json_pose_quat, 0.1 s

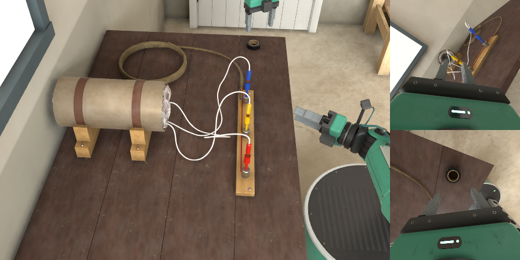R 517 -347 105, -2 0 -100, -89 -46 1, 78. L 425 145 145, 88 -48 1, -21 -40 -89, 34. Base. Camera 628 1022 968, 6 -70 -72, -100 -8 -1
{"right": {"position": [0.517, -0.347, 0.105], "rotation": [0.002, 0.856, -0.518, -0.008], "gripper": 0.078}, "left": {"position": [0.425, 0.145, 0.145], "rotation": [0.207, -0.490, 0.505, -0.679], "gripper": 0.034}, "base": [0.000, 0.000, 0.000]}

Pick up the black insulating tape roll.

{"right": {"position": [0.527, -0.364, 0.087], "rotation": [0.003, 0.821, -0.571, -0.005]}, "left": {"position": [0.412, 0.147, 0.135], "rotation": [0.256, -0.446, 0.545, -0.662]}}
